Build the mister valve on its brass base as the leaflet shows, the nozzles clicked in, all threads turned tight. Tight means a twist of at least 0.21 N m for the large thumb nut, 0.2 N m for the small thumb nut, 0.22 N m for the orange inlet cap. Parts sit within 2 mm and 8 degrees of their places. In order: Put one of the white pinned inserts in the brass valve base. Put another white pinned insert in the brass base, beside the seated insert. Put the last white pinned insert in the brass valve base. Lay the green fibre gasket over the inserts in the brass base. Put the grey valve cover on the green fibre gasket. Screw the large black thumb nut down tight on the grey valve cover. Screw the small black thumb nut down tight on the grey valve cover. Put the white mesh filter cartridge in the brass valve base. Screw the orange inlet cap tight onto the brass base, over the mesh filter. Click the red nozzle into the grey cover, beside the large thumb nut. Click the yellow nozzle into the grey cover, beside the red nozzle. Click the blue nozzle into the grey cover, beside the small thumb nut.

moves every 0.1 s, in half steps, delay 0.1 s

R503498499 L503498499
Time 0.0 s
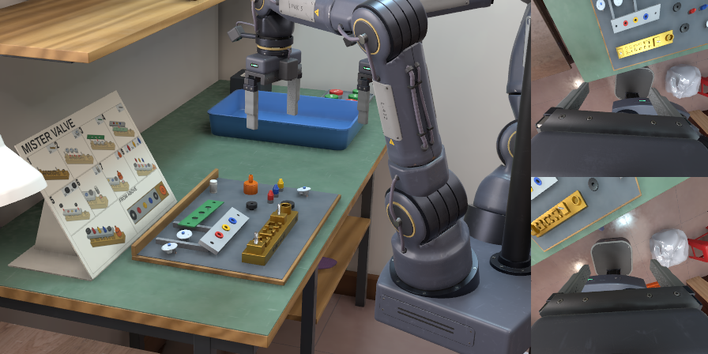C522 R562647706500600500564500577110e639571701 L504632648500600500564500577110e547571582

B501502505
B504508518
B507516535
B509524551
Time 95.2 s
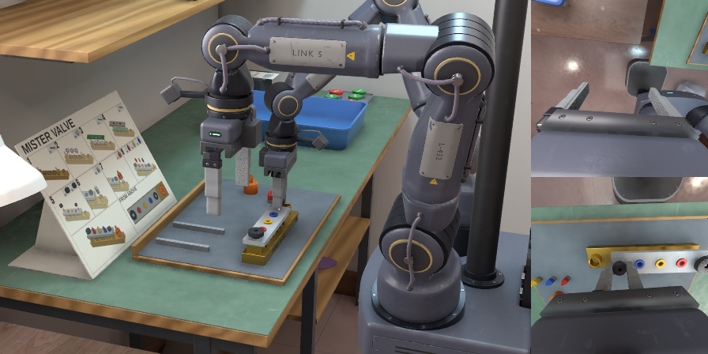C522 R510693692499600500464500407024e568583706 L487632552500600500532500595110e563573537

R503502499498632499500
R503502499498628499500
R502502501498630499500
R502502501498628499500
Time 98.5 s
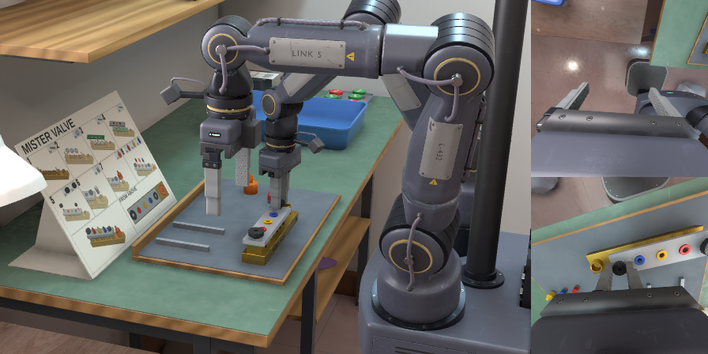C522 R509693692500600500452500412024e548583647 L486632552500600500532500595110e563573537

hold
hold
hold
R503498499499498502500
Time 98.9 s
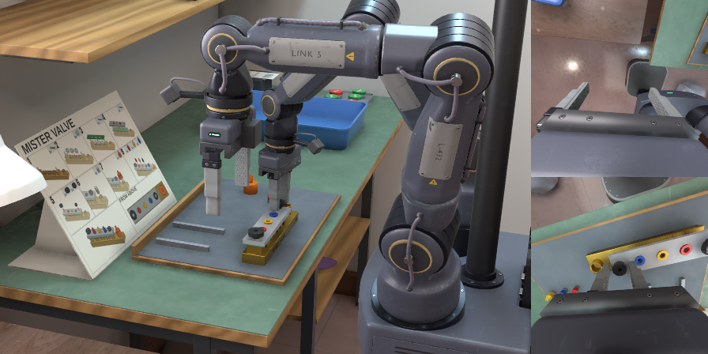C522 R509694692500600500452500412035e548583647 L486632552500600500532500595110e563573537

R502498501499488502500
R502498501500472500500
R502498501500434500500
R502500501500400500500
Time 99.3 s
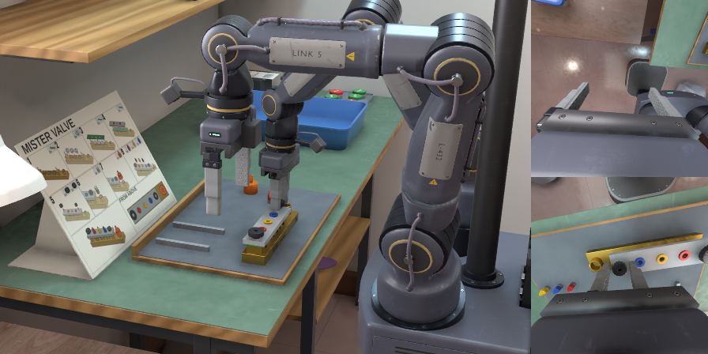C522 R510694692499600500465500406035e548582649 L486632552500600500532500595110e563573537

R504498502500380500500
R501498503502378501500
R502498501500376500500
R502498501500378500500
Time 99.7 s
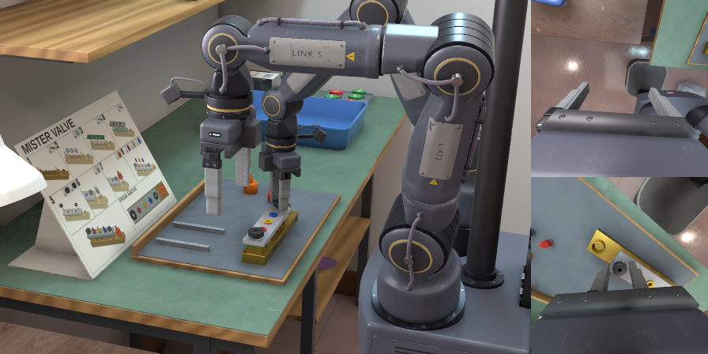C522 R509694692499600500546501411035e553578659 L487632552500600500532500595110e563573537

R502498501500376500500
R500498500500376500500
R503500499500378500500
R502500501500378500500
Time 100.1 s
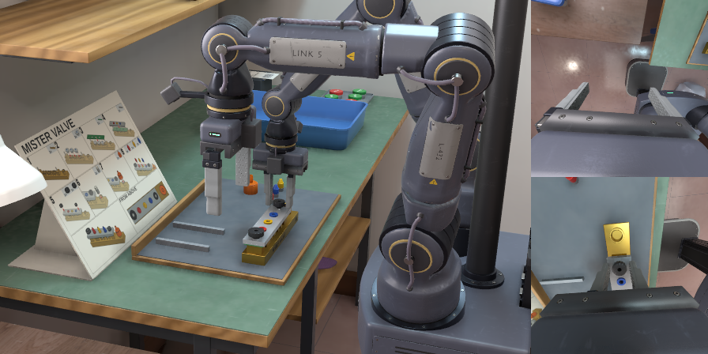C522 R509694692500600500597500477035e557576670 L487632552500600500532500595110e563573537

R503500499500374500500
R500498500500374500500
R503498499500376500500
R502498501500376500500
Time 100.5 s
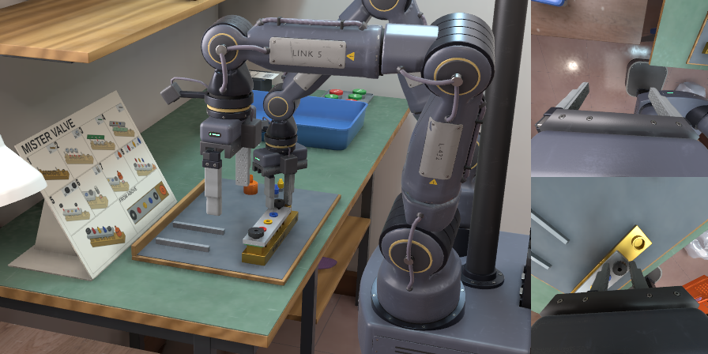C522 R509694692500600500580500560035e560576680 L486632552500600500532500595110e563573537

R503500499500376500500
R502500501500378500500
R503500499500374500500
R502498501500376500500
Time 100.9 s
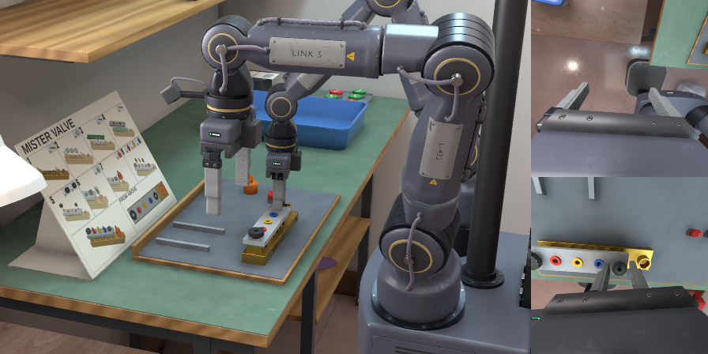C522 R510694692500600500505500600035e562577688 L486632552500600500532500595110e563573537

R503498499500376500500
R503498499500378500500
R503500499499378502500
R502500501499376502500
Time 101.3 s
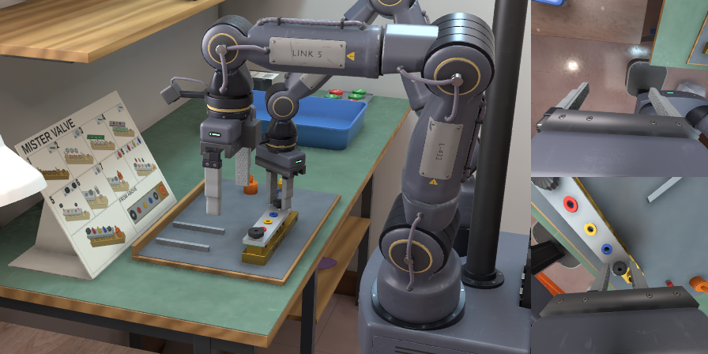C522 R510693691500600500427500568035e564579694 L487632552500600500532500595110e563573537

R502500501502376501500
R502498501502376501500
R503498499500378500500
R503500499500378500500
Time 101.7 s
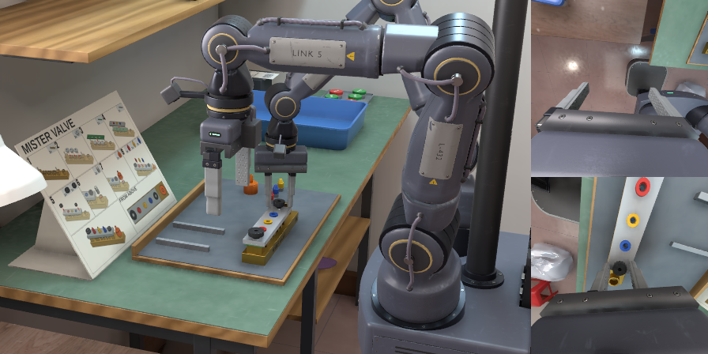C522 R510694692500600500401500488035e566581700 L486632552500600500532500595110e563573537

R503500499500376500500
R502500501502374501500e505508519
R500498500501376503500
R503498499500382500485
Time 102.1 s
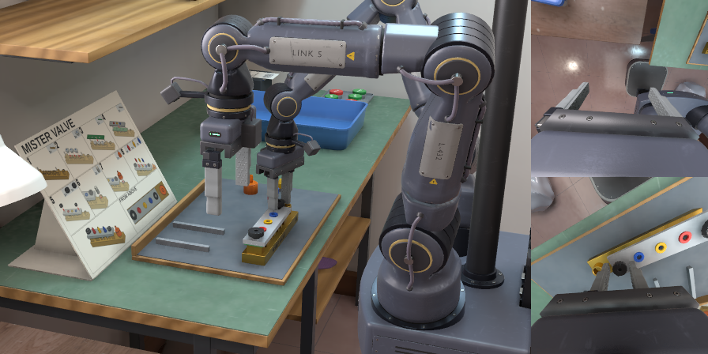C522 R510694692499600500446500416035e567583705 L487632552500600500532500595110e563573537

R502500501500416500500
R502500501500456500500
R500498500500486500500
R502498501500506500500
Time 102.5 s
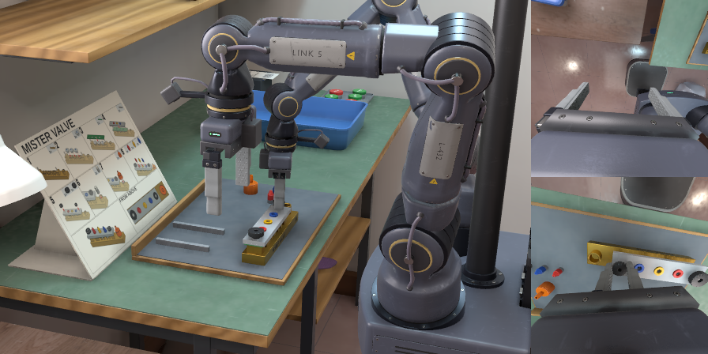C522 R510694692500600500493500400024e568585708 L487632552500600500532500595110e563573537

R502498501500550500500
R500498500500594500500
R500500500500622500500
R502500501499628502500
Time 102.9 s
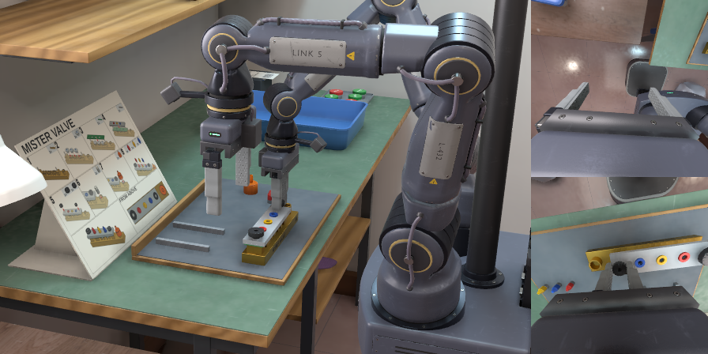C522 R510694692500600500444500417024e567583705 L487632552500600500532500595110e563573537

R502500501499628502500
R502500501500630500500
R502500501500628500500
R502500501500628500500
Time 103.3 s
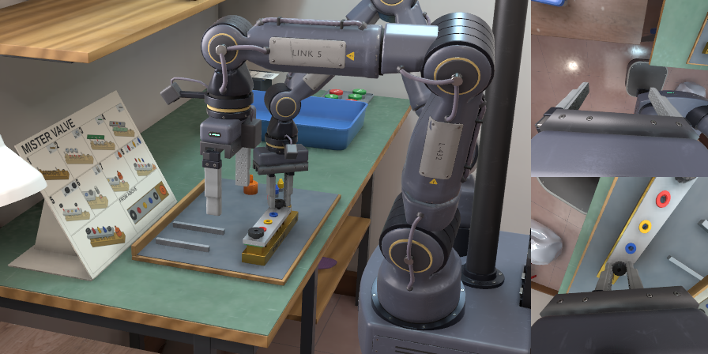C522 R510694692499600500402499482024e566581701 L486632552500600500532500595110e563573537

R502500501500628500500
R502500501498628499500
R502500501498630499500
R502500501500628500500
